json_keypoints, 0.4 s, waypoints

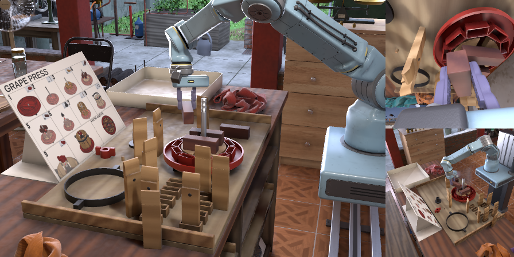R 593 64 165, -8 23 -97, -93 -38 -1, 27. Base. Camera 167 1302 621, 28 -88 -37, -95 -30 0
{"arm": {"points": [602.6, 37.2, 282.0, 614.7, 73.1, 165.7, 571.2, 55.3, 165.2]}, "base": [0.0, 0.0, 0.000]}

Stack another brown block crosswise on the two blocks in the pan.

{"arm": {"points": [555.3, 60.6, 269.8, 565.5, 89.6, 153.4, 544.7, 89.0, 153.2]}}
